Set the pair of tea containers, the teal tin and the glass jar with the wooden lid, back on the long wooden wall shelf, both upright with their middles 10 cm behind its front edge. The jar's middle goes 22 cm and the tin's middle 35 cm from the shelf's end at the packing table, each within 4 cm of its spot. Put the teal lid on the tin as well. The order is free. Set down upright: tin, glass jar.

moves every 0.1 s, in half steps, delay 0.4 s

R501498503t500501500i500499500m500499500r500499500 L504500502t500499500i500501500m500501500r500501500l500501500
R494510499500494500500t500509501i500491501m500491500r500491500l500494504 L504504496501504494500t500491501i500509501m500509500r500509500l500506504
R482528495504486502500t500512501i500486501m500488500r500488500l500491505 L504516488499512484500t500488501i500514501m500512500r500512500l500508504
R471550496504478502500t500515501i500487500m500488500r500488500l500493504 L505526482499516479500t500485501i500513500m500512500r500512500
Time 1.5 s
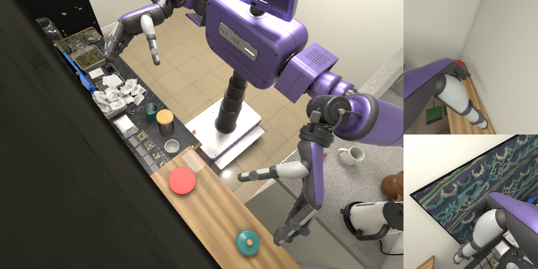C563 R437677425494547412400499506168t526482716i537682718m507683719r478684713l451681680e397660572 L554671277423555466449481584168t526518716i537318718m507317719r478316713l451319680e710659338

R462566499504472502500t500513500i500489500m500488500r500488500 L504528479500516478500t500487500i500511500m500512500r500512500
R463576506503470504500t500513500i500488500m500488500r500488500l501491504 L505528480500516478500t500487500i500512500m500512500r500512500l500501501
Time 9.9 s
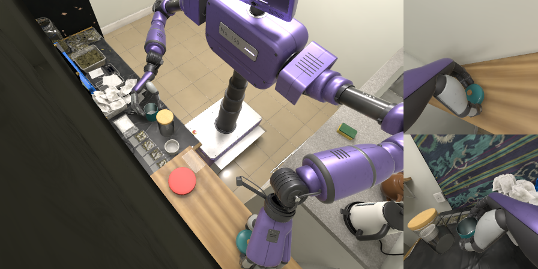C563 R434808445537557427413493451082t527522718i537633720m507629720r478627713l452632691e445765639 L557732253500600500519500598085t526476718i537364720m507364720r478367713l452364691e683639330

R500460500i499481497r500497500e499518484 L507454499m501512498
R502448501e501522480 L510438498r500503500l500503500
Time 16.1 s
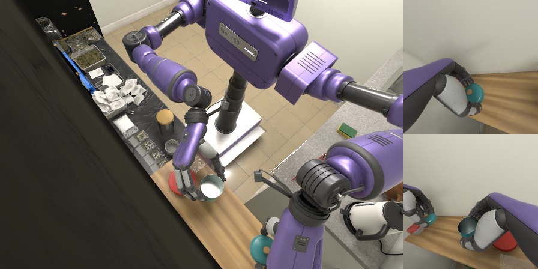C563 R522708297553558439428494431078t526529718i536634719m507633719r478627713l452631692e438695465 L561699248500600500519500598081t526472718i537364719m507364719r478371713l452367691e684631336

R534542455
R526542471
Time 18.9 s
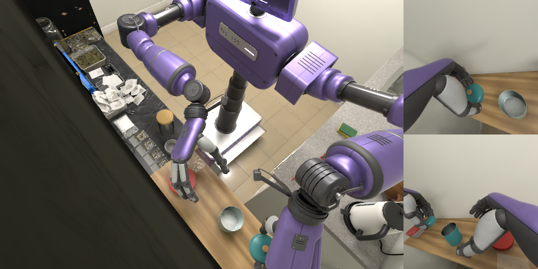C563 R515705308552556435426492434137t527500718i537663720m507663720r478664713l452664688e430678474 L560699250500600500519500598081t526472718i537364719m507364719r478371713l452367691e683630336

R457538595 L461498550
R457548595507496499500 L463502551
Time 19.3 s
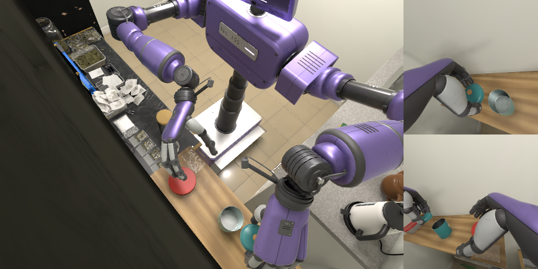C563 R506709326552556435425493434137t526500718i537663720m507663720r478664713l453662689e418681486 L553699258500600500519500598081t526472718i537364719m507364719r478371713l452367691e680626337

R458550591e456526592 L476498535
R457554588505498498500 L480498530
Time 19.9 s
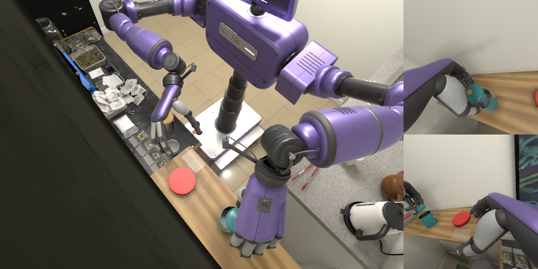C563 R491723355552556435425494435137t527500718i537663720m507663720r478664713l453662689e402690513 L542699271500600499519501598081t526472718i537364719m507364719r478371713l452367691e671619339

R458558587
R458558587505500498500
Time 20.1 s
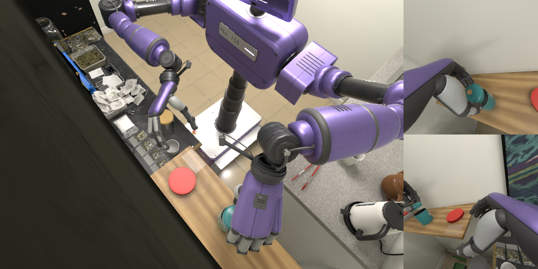C563 R485729366552556435424495435137t527500718i537663720m507663720r478664713l453662689e396697528 L539699273500600500519500598081t526472718i537364719m507364719r478371713l452367691e669617340

R458558587e494528605
R460558587e499522609
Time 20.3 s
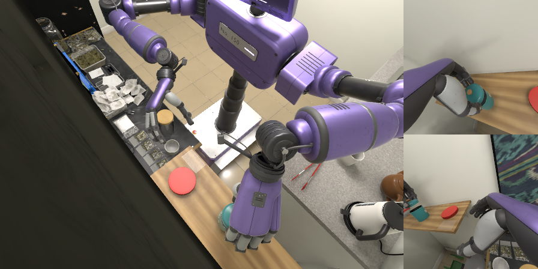C563 R480735375552556436424495435137t527500718i537663720m507663720r478664713l453662689e394700539 L539699274500600500519500598081t526472718i537364719m507364719r478371713l452367691e669617340

R458558587e504520612 L504496502
R457558588504500497500e509516610
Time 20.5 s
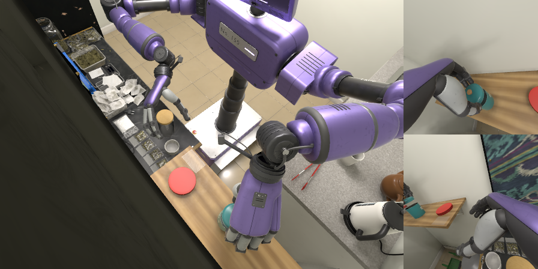C563 R477740382552557436424496435137t527500718i537663720m507663720r478664713l453662689e393702545 L539700273500600500519500598081t526472718i537364719m507364719r478371713l452367691e669617339

R457558588
R458558587505500498500
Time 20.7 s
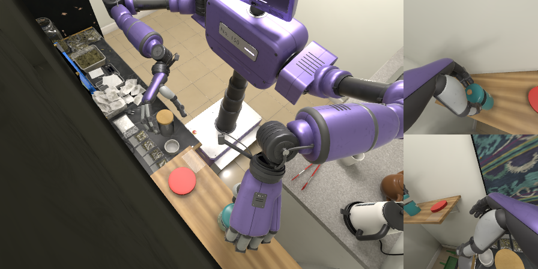C563 R471747393552557436424496436137t527500718i537663720m507663720r478664713l453662689e392707563 L539699273500600500519500598081t526472718i537364719m507364719r478371713l452367691e669617339

R460552583
R462552579504500497500
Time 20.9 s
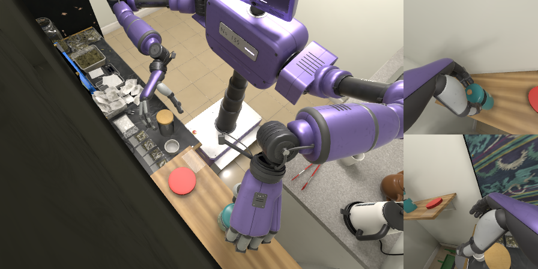C563 R467751400552557436424496436137t527500718i537663720m507663720r478664713l453662689e392709569 L539699273500600500519500598081t526472718i537364719m507364719r478371713l452367691e669617339

R467546570e529516580
R472540560503502499500e527524565
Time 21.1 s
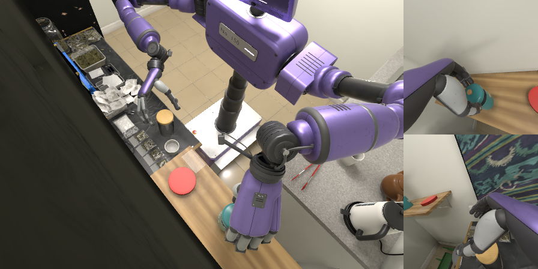C563 R461759411552557436423498436137t527500718i537663720m507663720r478664713l453662689e395712588 L539699273500600500519500598081t526472718i537364719m507364719r478371713l452367691e669618339

R478530547e522522545
R484524537e515512528
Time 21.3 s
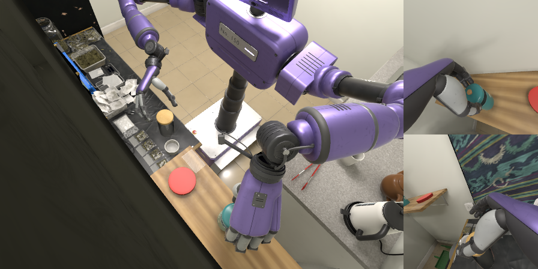C563 R458763417552557436423498436137t527500718i537663720m507663720r478664713l453662689e397712594 L539699273500600500519500598081t526472718i537364719m507364719r478371713l452367691e669618339

R492512521
hold
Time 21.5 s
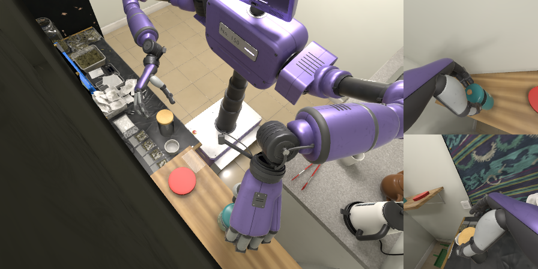C563 R454768424552557436423499436137t527500718i537663720m507663720r478664713l453662689e400714605 L539699273500600500519500598081t526472718i537364719m507364719r478371713l452367691e669617339

hold
hold
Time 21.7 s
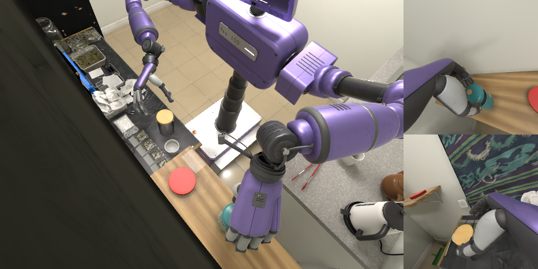C563 R452771429552557436423499436137t527500718i537663720m507663720r478664713l453662689e404716612 L539699273500600500519500598081t526472718i537364719m507364719r478371713l452367691e669617339

hold
hold
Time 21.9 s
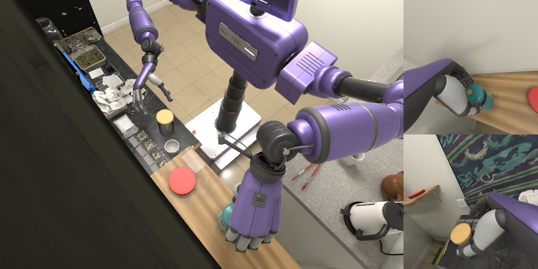C563 R451772431552557436423499436137t527500718i537663720m507663720r478664713l453662689e405716616 L539699273500600500519500598081t526472718i537364719m507364719r478371713l452367691e669617339

L503496504
hold
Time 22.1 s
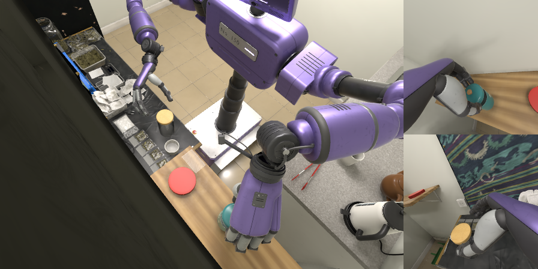C563 R451772431552557437423499436137t527500718i537663720m507663720r478664713l453662689e405716616 L539699273500600500519500598081t526472718i537364719m507364719r478371713l452367691e669617339

hold
hold
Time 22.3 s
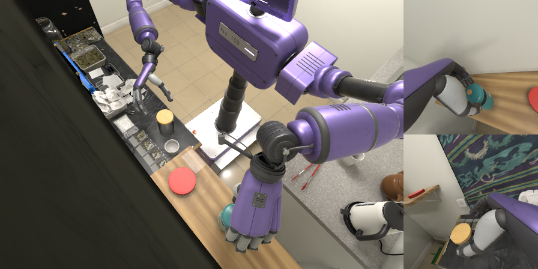C563 R451772431552557437423499436137t527500718i537663720m507663720r478664713l453662689e405716616 L539699273500600500519500598081t526472718i537364719m507364719r478371713l452367691e669617339

R507514495t500508500i500493500m500492500r500492500l499496502e493522474 L504516506492500503500
R513530487t500503500i500499500m500500499r500495500l499500500e494546468 L506532510485500503500
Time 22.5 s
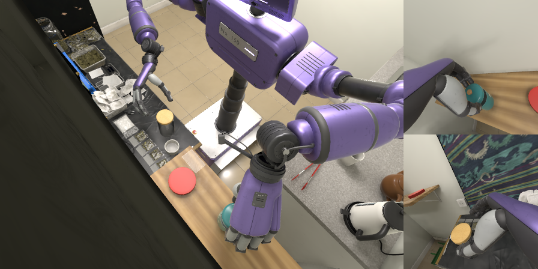C563 R451772431552557437423499436137t527500718i537663720m507663720r478664713l453662689e405716615 L539699274500600500519500598081t526472718i537364719m507364719r478371713l452367691e669617339

R521544481t500512501i500495501m500497500r500495500l499499500e497566462 L507538513483500503500
R522546480t499504500i500496500m500495500r500496500l500498501e502574461 L505526512486500502500
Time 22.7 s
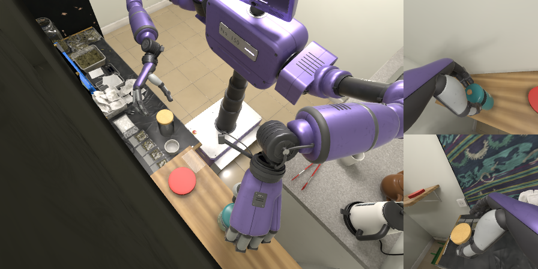C563 R451772431552557437423499436137t527500718i537663720m507663720r478664713l453662689e405716615 L539699274500600500519500598081t526472718i537364719m507364719r478371713l452367691e669617340

R522548478i500497500m500495500e507582463 L503516508493500501500
R522548478t500500499i500499499m500495500e514586464 L503510504
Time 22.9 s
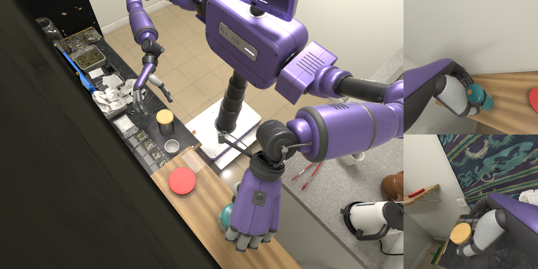C563 R452774430552558437423499436129t527504718i537659720m507659720r478660713l452660690e405717615 L539701274499600496520504598081t526472718i537364719m507364719r478371713l452367691e670617340

R522548480t500501500m500499500e514580467 L503506495
R521544481t501512500i500494500m500496500e519578471 L503504490505500498500
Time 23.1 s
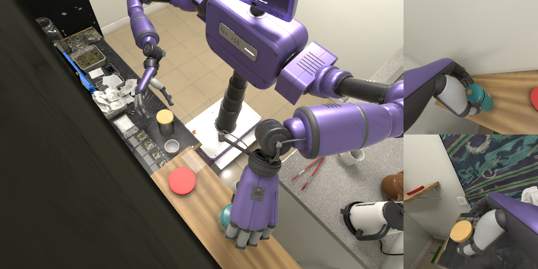C563 R454779427552558437423500436125t527509718i537659720m507660719r478658713l452660689e405723612 L539706274498599490519511598081t526472718i537364719m507364719r478371713l452367691e672618340

R517538484t500501500i500497500m500499500e522574475 L502502492513500497500
R513530487t500498500e522566478 L501502494514500498500
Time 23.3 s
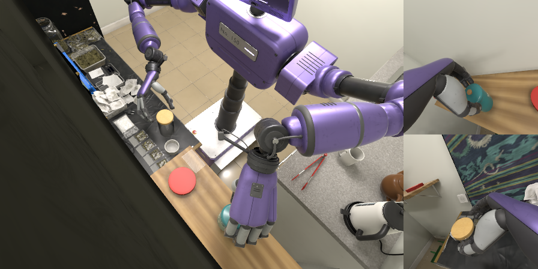C563 R456784425552558437423500436120t526509718i537656720m507655719r478655713l452658690e406731610 L539707275497599487519514597081t526472718i537364719m507364719r478371713l452367691e672618340

R512522490500502500500e519554480 L501506494514500498500
R511516492e514542482 L503510495513500497500
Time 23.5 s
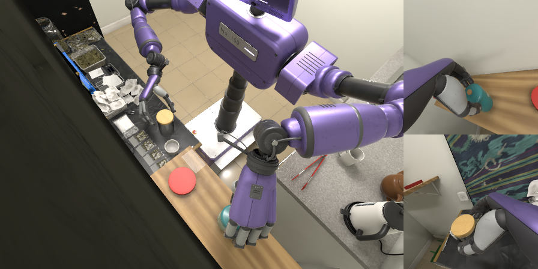C563 R458790422552558437423500436116t526512718i537655719m507654719r478655713l452658691e409743606 L539708274498599489519512597081t526472718i537364719m507364719r478371713l452367691e671618339

R506508496 L503512499
L503514504
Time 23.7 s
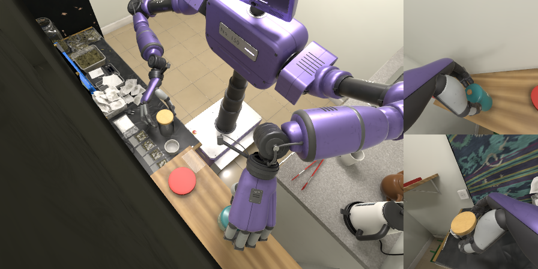C563 R460793420552558437423500436114t526513718i537653719m507653719r478655713l452658691e411749605 L539709273499600495520505598081t526472718i537364719m507364719r478371713l452367691e670619338

L503514504
L504510502
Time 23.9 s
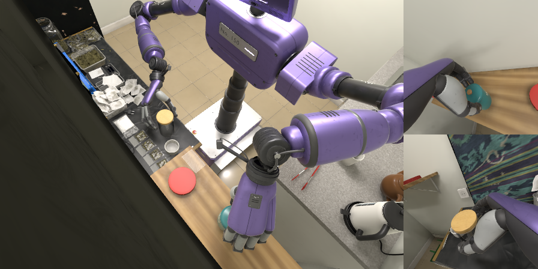C563 R461795419552558437423500436116t526511718i537653719m507653719r478655713l452658691e413753605 L539710273500600500520500598081t526472718i537365719m507364719r478371713l452367691e669620337

R502500501 L504510502
hold
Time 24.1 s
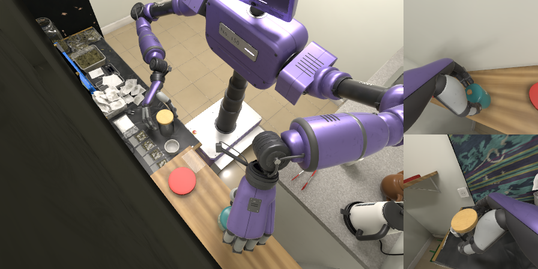C563 R461796419552558437423500436116t526511718i537653719m507653719r478655713l452658691e414754605 L539712273500600501520499598081t526472718i537364719m507364719r478371713l452367691e668621337

R502500501
hold
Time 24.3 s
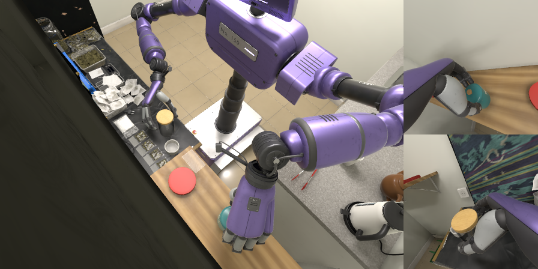C563 R461796419552558437423500436116t526511718i537653719m507653719r478655713l452658691e414754605 L539712273500600500520500598081t526472718i537364719m507364719r478371713l452367691e669621336

Rt500503500i500496500m500496500r500496500l500495501 Lt501479497i500513498m500507499
Rt500511500i500488500m500488500r500489500l500487501 L504506502t500493500i500504500m500503500
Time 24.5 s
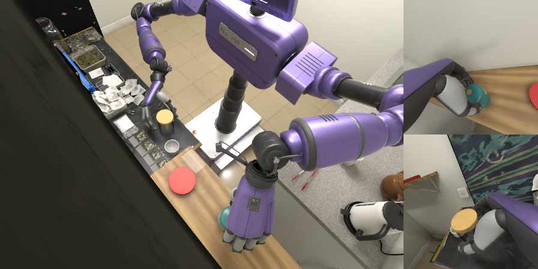C563 R461796419552558437423500436116t526511718i537653719m507653719r478655713l452658691e414754605 L539712273500600500520500598081t526472718i537364719m507364719r478371713l452367691e669621336

Ri500488500m500488500r500489500l500488500 Lt500501500i500499500m500499500r500499500l500499500
Rt500510500i500488500m500488500r500488500l500491499 L504504502t500502500i500498500m500498500r500497500l500497500
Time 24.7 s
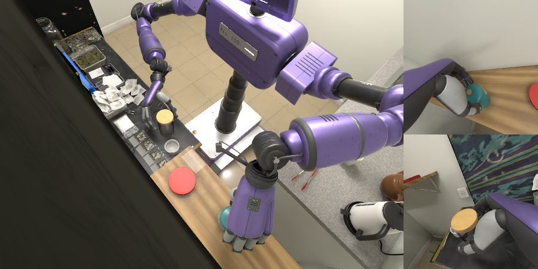C563 R461796419552558437423500436116t526511718i537653719m507653719r478655713l452658691e414754605 L539712273500600500520500598081t526472718i537364719m507364719r478371713l452367691e669621336

Rt500509500i500488500m500488500r500488500l500491499 L504502502t500503500i500497500m500497500r500496500l500496500
Rt500503500i500498500m500499500r500495500l500497500 L504498502t500504500i500496500m500496500r500495500l500495500
